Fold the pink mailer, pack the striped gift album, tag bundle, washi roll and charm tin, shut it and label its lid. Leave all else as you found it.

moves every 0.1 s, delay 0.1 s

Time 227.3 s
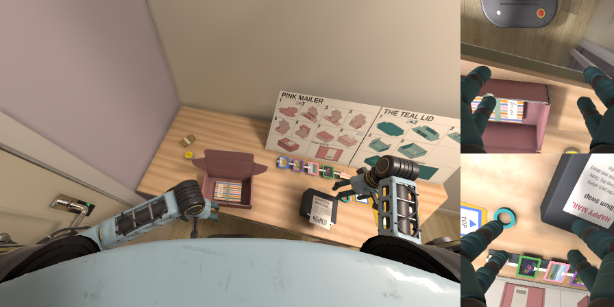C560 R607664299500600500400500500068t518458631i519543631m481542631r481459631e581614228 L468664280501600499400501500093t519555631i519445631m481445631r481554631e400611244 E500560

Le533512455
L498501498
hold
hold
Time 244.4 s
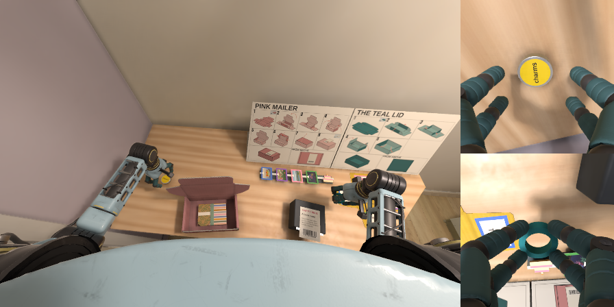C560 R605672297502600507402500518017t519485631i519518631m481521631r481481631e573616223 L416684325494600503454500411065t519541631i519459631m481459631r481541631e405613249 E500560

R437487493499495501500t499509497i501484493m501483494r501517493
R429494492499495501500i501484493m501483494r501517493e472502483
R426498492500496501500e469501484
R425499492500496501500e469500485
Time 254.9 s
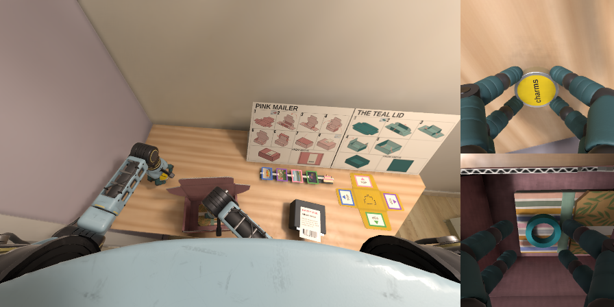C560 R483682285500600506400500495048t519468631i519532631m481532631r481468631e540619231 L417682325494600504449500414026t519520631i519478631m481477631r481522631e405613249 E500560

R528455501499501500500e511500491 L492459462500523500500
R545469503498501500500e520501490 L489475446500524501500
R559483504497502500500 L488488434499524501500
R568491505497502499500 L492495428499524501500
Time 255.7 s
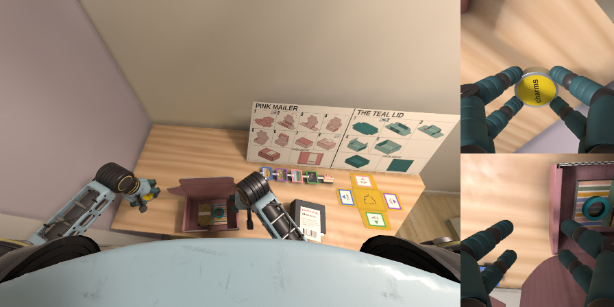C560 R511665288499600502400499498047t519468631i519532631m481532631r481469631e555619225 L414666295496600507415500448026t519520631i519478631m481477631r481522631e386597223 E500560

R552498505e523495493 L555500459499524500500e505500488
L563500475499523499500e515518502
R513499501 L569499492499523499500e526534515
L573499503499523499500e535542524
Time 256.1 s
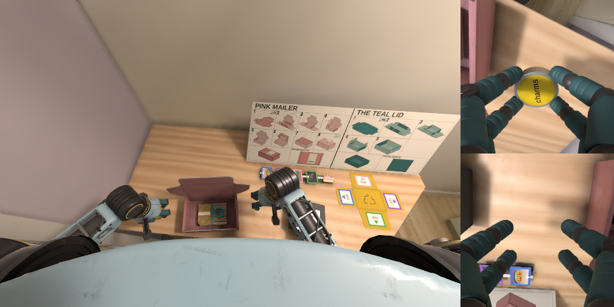C560 R528664290499600500400499500047t519468631i519532631m481532631r481468631e563618223 L429666280497600507404500471026t519520631i519478631m481477631r481522631e385595217 E500560

L576499510499518500500e545546528
L577501512500513500500e552544529
L570508511e552537526
L559519510500504499500e546528520
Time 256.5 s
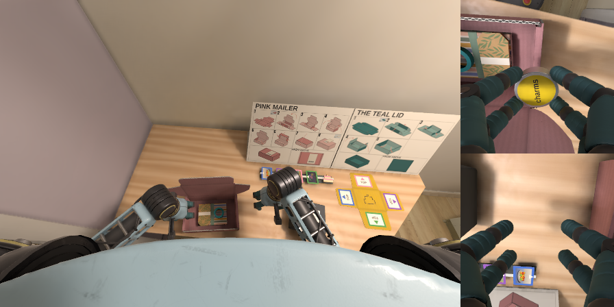C560 R529664290500600500400500500047t519468631i519532631m481532631r481468631e564618223 L451667282499600507400499492026t519520631i519478631m481477631r481522631e398608224 E500560

L540538506
L522552503
L508550500
L502538499
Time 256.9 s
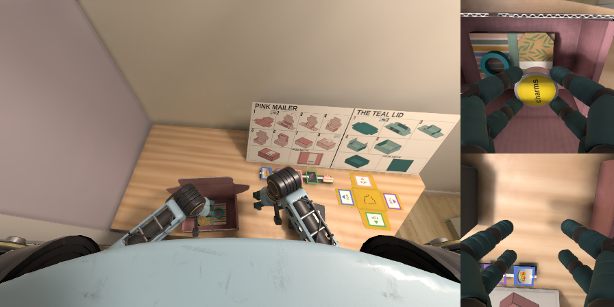C560 R529664290500600500400500500047t519468631i519532631m481532631r481468631e563618223 L466676285499600507400499495026t519520631i519478631m481477631r481522631e410616230 E500560

L499523499
L499513499
hold
hold
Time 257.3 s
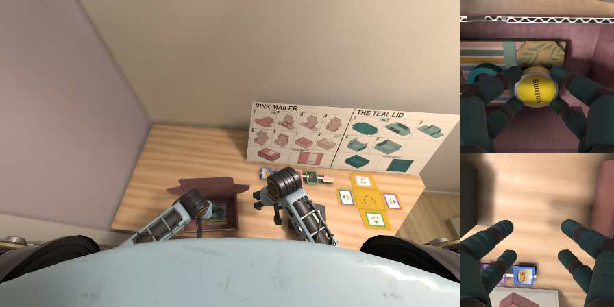C560 R529664290500600500400500500047t519468631i519532631m481532631r481468631e564618223 L467686285500600507400500495026t519520631i519478631m481477631r481522631e412616230 E500560

hold
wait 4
R499500500 Lt499491497i501515495m501518494r501483494
Li501515495m501518494r501483494
Li501515495m501518494r501483494
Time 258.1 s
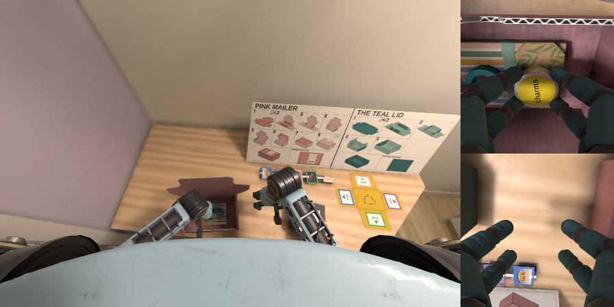C560 R529665290500600500400500500047t519468631i519532631m481532631r481468631e564618223 L467686285500600507400500495026t519520631i519478631m481477631r481522631e412616230 E500560

R500500499 Li501515495m501518494r501483494
Li501515495m501518494r501483494
Li501515495m501518494r501483494
Li501515495m501518494r501483494
L500501500t500495499i501508498m501509498r501491498
L500502500t501500500i500499500m500501500r500501500
L500503500t500502500i500498500m500498500r500502500
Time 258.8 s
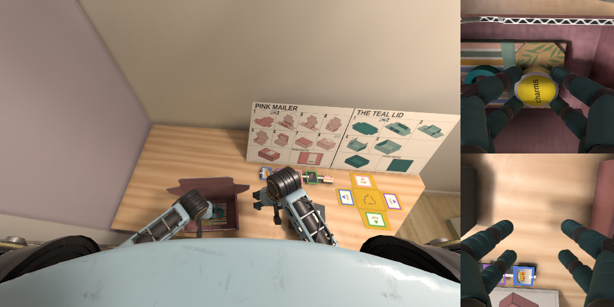C560 R529665290500600500400500500047t519468631i519532631m481532631r481468631e564618223 L467686285500600507400500495027t519521631i519478631m481476631r481522631e412616230 E500560

Lt500504500i500496500m500496500r500504500
L500502499t499511500i500490500m500490500r500510500
Lt499513500i500489500m500489499r500511499
Lt499513500i500493500m500493499r500507499
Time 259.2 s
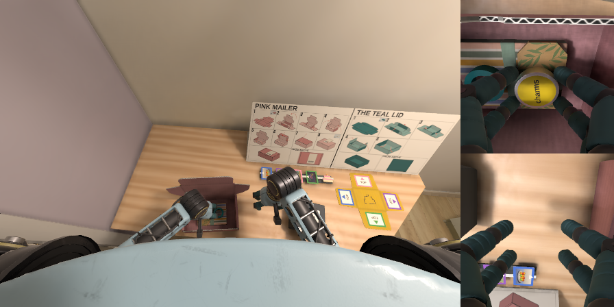C560 R529665290500600500400500500047t519468631i519532631m481532631r481468631e564618223 L467687285500600507400500495039t519526631i519471631m481470631r481528631e412616230 E500560

Lt499510500i500498500m500499500r500502500
hold
Lt500502500
Lt500498501
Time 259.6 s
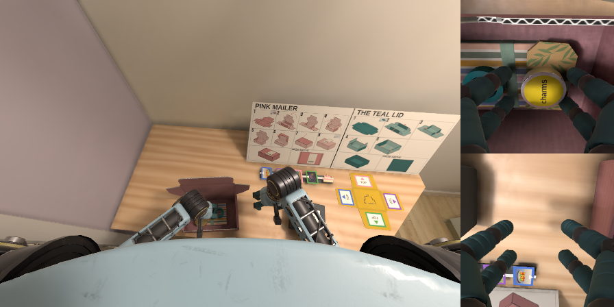C560 R529665290500600500400500500047t519468631i519532631m481532631r481468631e564618223 L467687285500600507400500495055t518538630i519467631m481467631r481533631e412616230 E500560

Lt501496501
hold
Lt501496500
Lt500497500
Lt500497500
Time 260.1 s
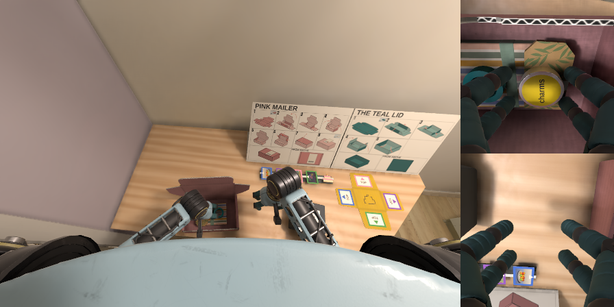C560 R529665290500600500400500500047t519468631i519532631m481532631r481468631e564618223 L467687285500600507400500495051t519534631i519467631m481467631r481532631e412616230 E500560

hold
hold
hold
L500496500
L500489500
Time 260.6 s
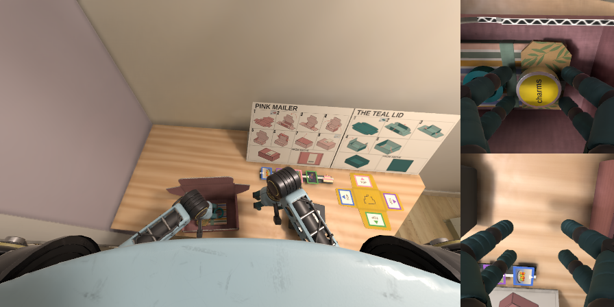C560 R529665290500600500400500500047t519468631i519532631m481532631r481468631e564618223 L467687285500600507400500495049t519532631i519467631m481467631r481532631e412616230 E500560

L500474499
L499459499t500501500
L496449498
L489448495499501500500
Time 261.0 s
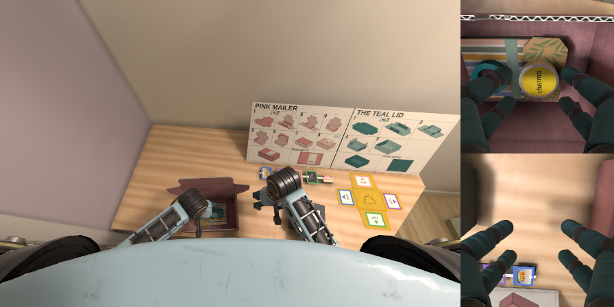C560 R529665290500600500400500500047t519468631i519532631m481532631r481468631e564618223 L467681285500600507400500495048t519531631i519467631m481467631r481532631e411616230 E500560

L475458490498501500500
L460470485496502501500
L448482481495503501500e457473483
L444488480494504501500e455468482
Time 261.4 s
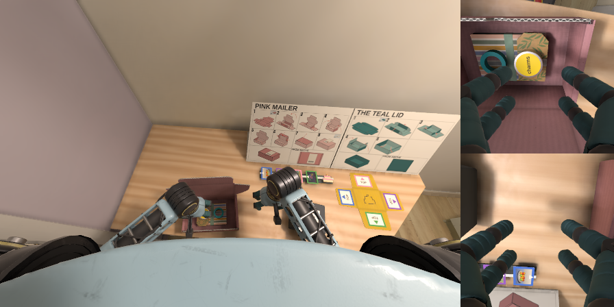C560 R529665290500600500400500500047t519468631i519532631m481532631r481468631e563618223 L461667282500600506400501496049t519532631i519467631m481467631r481532631e404613228 E500560

L457493484
L475496491
L490498496499501500500
hold
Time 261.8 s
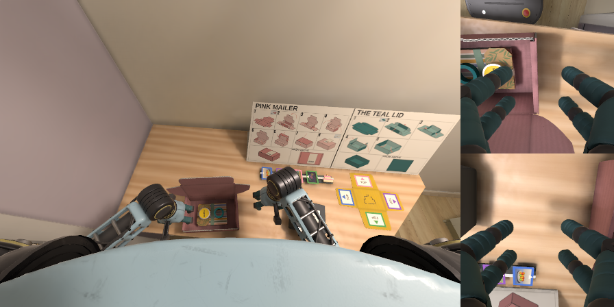C560 R529664290500600500400500500047t519468631i519532631m481532631r481468631e564618223 L447664277500600501400500499049t519532631i519467631m481467631r481532631e393604223 E500560

hold
hold
B499500500
B492501503
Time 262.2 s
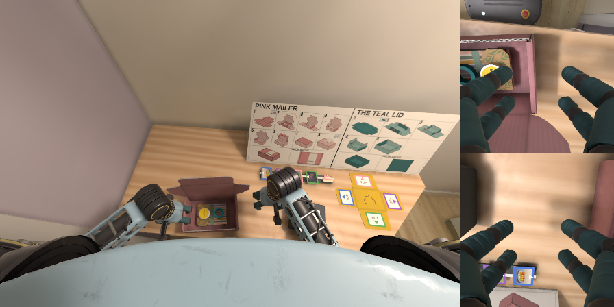C560 R529665290500600500400500500047t519468631i519532631m481532631r481468631e564618223 L446664277500600500400500500049t519532631i519467631m481467631r481532631e392603223 E500560

B478502509
B463503515
B451504519
B444505522
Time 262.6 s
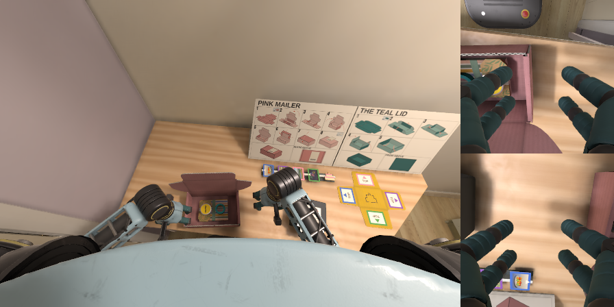C561 R529665288500600499400500500047t519468631i519532631m481532631r481468631e564617219 L446664275500600500400500500049t519532631i519467631m481467631r481532631e391603219 E500560

B442505523
B447504521
B456503517
B470502512
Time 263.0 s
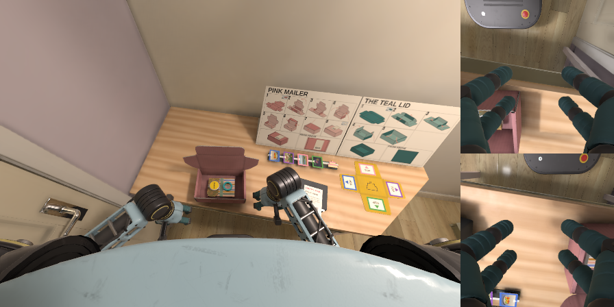C560 R529664290500600500400500500047t519468631i519532631m481532631r481468631e564618224 L446664278500600501400500500049t519532631i519467631m481467631r481532631e392604225 E500560

L502501504 B485501506
hold
hold
hold
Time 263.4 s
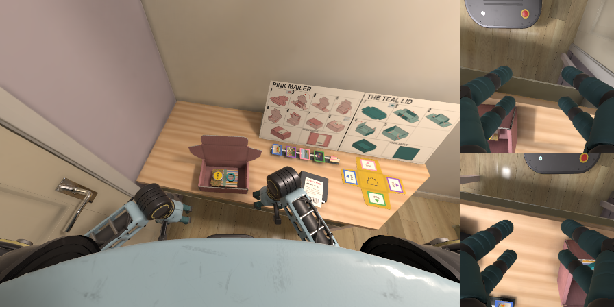C560 R529664291500600500400500500047t519468631i519532631m481532631r481468631e564618225 L446664278500600501400500500049t519532631i519467631m481467631r481532631e392604225 E500560

hold
hold
hold
hold
